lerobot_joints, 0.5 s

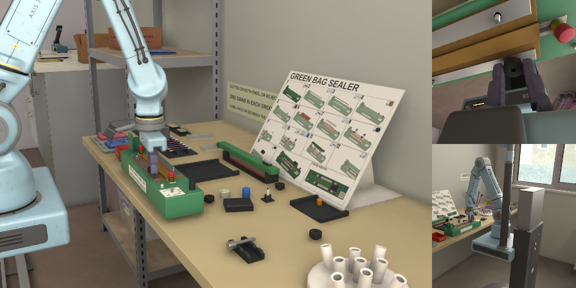R joints -1 23 -10 138 6 22 -17, 390 -40 82, 0 0 -100, -12 -99 0, 23. Torso joints 457. Base. Camera 79 -977 417, 44 85 -28, 89 -46 0
{"j1.pos": -1.4, "j2.pos": 22.9, "j3.pos": -9.8, "j4.pos": 138.5, "j5.pos": 5.6, "j6.pos": 22.4, "j7.pos": -16.9, "grip.pos": 31, "t1.pos": 456.9, "forward.pos": 0.0, "left.pos": 0.0, "turn_left.pos": 0.0}

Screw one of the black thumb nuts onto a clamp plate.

{"j1.pos": -15.1, "j2.pos": 26.0, "j3.pos": -27.7, "j4.pos": 136.5, "j5.pos": 24.4, "j6.pos": 26.9, "j7.pos": 27.1, "grip.pos": 0, "t1.pos": 456.9, "forward.pos": 0.0, "left.pos": 0.0, "turn_left.pos": 0.0}
